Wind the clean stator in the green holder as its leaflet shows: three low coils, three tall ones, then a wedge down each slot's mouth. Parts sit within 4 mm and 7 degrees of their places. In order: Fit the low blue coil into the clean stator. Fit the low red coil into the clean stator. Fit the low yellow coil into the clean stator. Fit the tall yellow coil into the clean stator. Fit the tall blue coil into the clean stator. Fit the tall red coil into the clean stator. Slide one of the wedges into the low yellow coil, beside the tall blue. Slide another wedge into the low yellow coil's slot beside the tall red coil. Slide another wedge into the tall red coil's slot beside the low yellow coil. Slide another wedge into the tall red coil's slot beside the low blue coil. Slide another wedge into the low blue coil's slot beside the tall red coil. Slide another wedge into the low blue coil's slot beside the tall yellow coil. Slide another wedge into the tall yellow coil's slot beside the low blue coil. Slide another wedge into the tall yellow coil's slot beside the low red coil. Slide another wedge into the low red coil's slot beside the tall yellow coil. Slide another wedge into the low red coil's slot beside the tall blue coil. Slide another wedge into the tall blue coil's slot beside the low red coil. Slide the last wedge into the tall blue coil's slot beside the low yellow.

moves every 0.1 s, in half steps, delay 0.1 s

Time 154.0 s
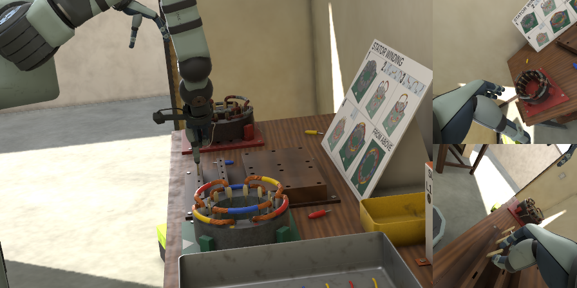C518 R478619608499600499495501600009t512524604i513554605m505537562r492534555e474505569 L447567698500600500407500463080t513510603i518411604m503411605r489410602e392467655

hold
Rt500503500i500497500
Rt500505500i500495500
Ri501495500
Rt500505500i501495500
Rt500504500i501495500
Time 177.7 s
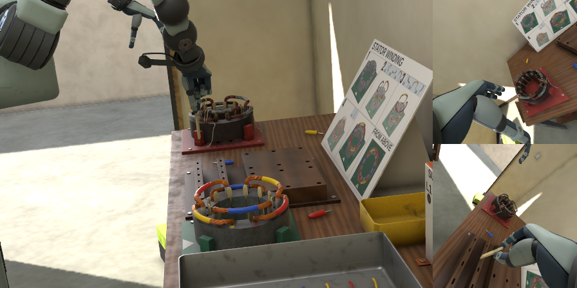C518 R481590607499600500533500595000t513530605i513550605m505537561r492534554e454479569 L447567698500600500407500463080t513510603i518411604m503411605r489410602e393467655

R527500366498570498500
R525500368498570500500
R525498366500572500500
R525498368500572500500e488498468
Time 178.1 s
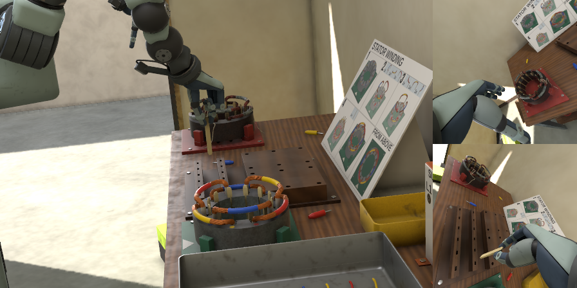C518 R487590577500600501576500565000t513531605i513550605m505537561r492534554e451477552 L447567698500600500407500463080t513510603i518411604m503411605r489410602e393467655

R527500368498570498500
R527498368498568498500
R526498370498568500500
R523506380498564500500
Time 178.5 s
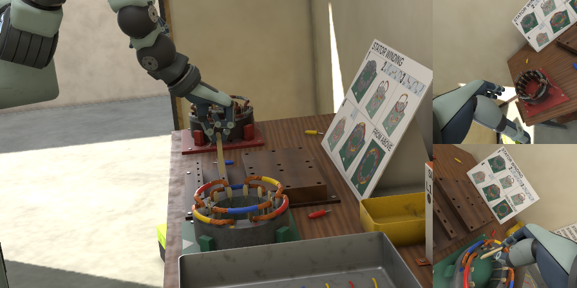C518 R493591547501600501599499516000t513530605i513550605m505537561r492534554e449477545 L447567698500600500407500463080t513510603i518411604m503411605r489410602e393467655

R516522401498550500500
R508534433498532500500
R500540466498514498500
R498532488500504498500
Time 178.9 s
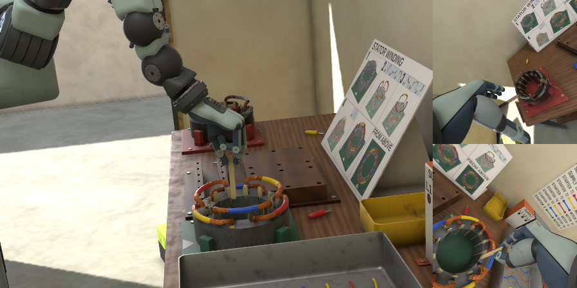C518 R497595525501600501598500478000t513531605i513550605m505537561r492534554e454482543 L447567698500600500407500463080t513510603i518411604m503411605r489410602e393467655

R496516498
R496506501
hold
hold
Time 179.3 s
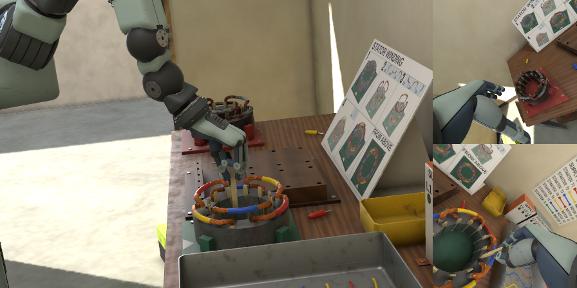C518 R497600523501600501597499476000t513531605i513550605m505537561r492534554e457486539 L447567698500600500407500463080t513510603i518411604m503411605r489410602e393467655

hold
hold
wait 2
R496496503
hold
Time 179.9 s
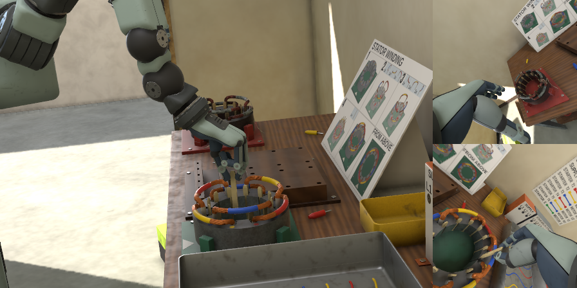C518 R497600523501600501597499476000t513531605i513550605m505537561r492534554e457486539 L447567698500600500407500463080t513510603i518411604m503411605r489410602e393467655

hold
R498498502
hold
hold
R495504495500494500500
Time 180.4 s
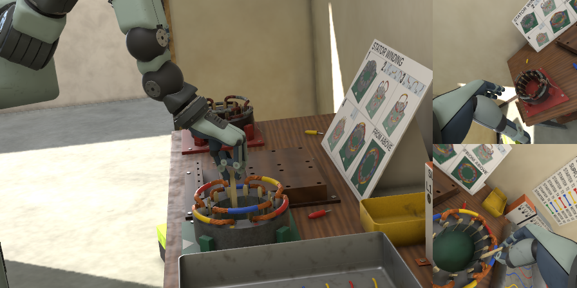C518 R497600524501600501597499476000t513531605i513550605m505537561r492534554e457486539 L447567698500600500407500463080t513510603i518411604m503411605r489410602e393467655

R493508493500490500500
R493508493500492500500
R495504495500494500500
R496504500
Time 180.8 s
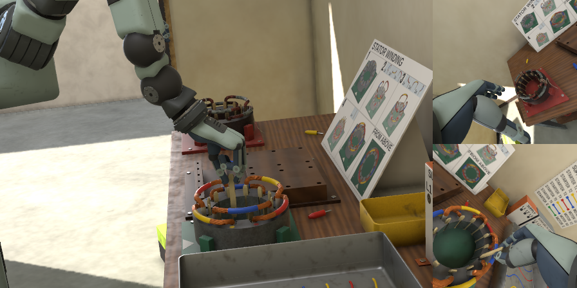C518 R496602523501600501598499481000t513531605i513550605m505537561r492534554e457487536 L447567698500600500407500463080t513510603i518411604m503411605r489410602e393467655

R498506500
R500506500
R500506500
R498508500
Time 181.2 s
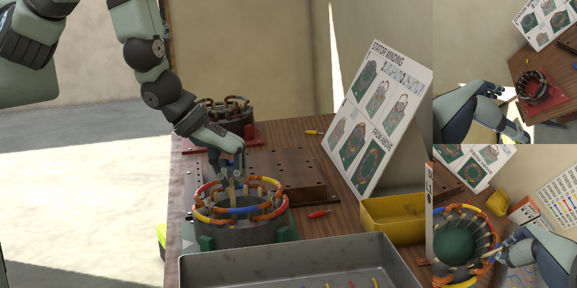C518 R496603522501600501598499483000t513531605i513550605m505537561r492534554e457489534 L447567698500600500407500463080t513510603i518411604m503411605r489410602e393467655

R496508501
R496504501
hold
hold
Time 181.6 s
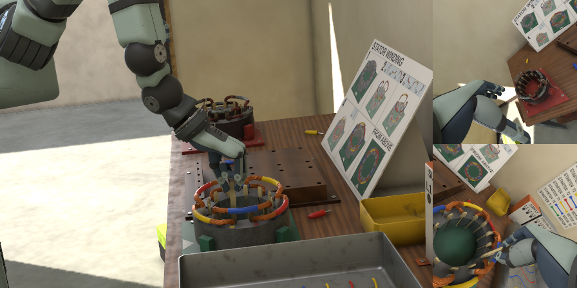C518 R496605522501600501598499483000t513531605i513550605m505537561r492534554e458490534 L447567698500600500407500463080t513510603i518411604m503411605r489410602e393467655

R498506500
R496514500500500498500
R496526500
R496536500502500496500
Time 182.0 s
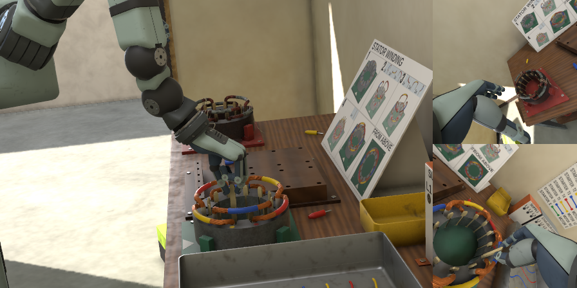C518 R496607522501600501598499483000t513531605i513550605m505537561r492534554e459492532 L447567698500600500407500463080t513510603i518411604m503411605r489410602e393467655

R496540501
R496538501
R498530502
R498518502
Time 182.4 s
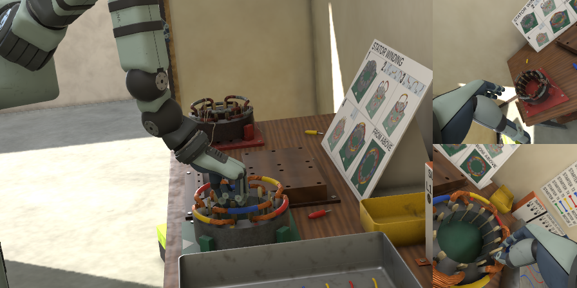C518 R496615522503600502598498483000t513531605i513550605m505537561r492534554e462500527 L447567698500600500407500463080t513510603i518411604m503411605r489410602e393467655

R498508502
hold
hold
hold
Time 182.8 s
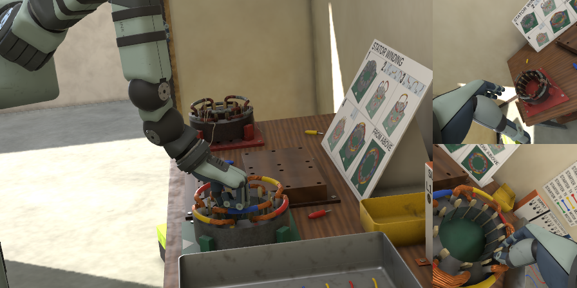C518 R496618522503600502598497483000t513530605i513550605m505537561r492534554e463503526 L447567698500600500407500463080t513510603i518411604m503411605r489410602e393467655

Rt500501500
R498496502t499500500i500500501
Rt500499500i500501500
R496492500
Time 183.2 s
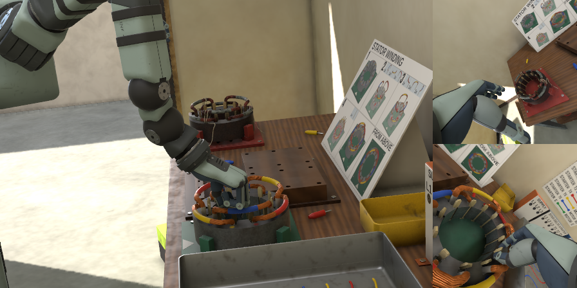C518 R496618522503600502598497483001t512530605i513551606m505537561r492534554e463502526 L447567698500600500407500463080t513510603i518411604m503411605r489410602e393467655

R496478500t501499500i500502499
R498458502t500498500
R495428505500498500500t500495500i499504500
R493406509500496500500i500502501m500500501r500500501
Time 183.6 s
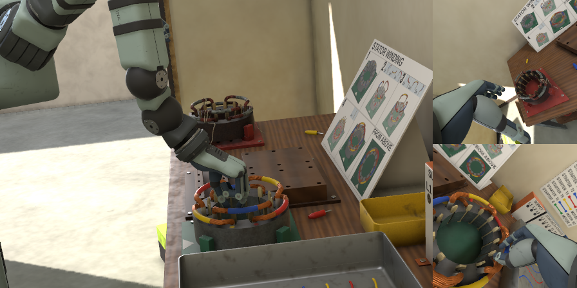C518 R496612522503600502598497483004t513528605i513552605m505537561r492534554e461498528 L447567698500600500407500463080t513510603i518411604m503411605r489410602e393467655

R483398522500490502500i500501500
R473406535498484502500m500500501e456426577
R468412546498478502500m500500501e466440596
R465424552500476504500e466454595
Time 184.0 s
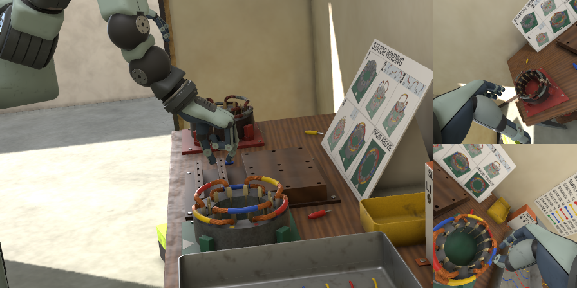C518 R493593526502600502599498490008t512525605i513554605m505537562r492534555e451481541 L447567698500600500407500463080t513510603i518411604m503411605r489410602e393467655

R472442543500480504500e472470575
R480462528500486502500e485486555
R488482515e496496530
R496496503502498500500e501500508
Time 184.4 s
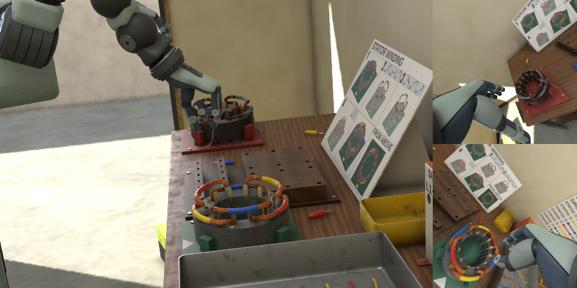C518 R487579536500600501600500505008t512525605i513554605m505537562r492534555e445473558 L447567698500600500407500463080t513510603i518411604m503411605r489410602e393467655

hold
R498498498
hold
hold
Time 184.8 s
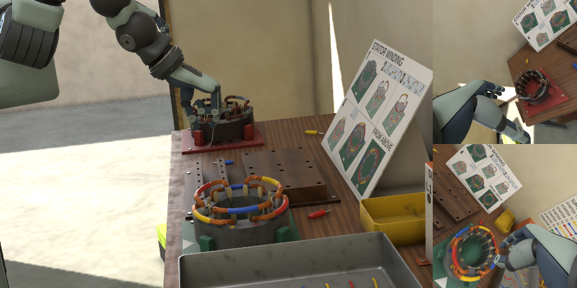C518 R487579536500600502600500506008t512525605i513554605m505537562r492534555e445473559 L447567698500600500407500463080t513510603i518411604m503411605r489410602e393467655

hold
hold
hold
hold
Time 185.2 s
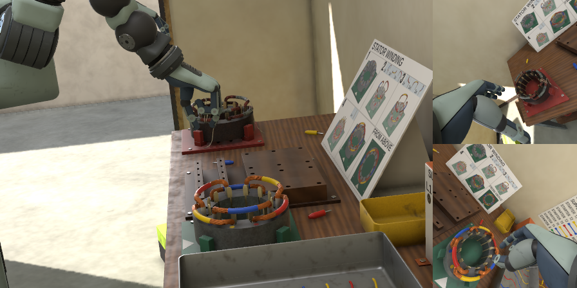C518 R487579536500600502600500506008t512525605i513554605m505537562r492534555e445473559 L447567698500600500407500463080t513510603i518411604m503411605r489410602e393467655

hold
hold
hold
hold
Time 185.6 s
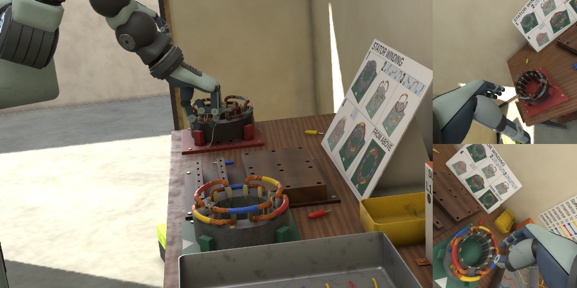C518 R487579536500600502600500506008t512525605i513554605m505537562r492534555e445473559 L447567698500600500407500463080t513510603i518411604m503411605r489410602e393467655

done
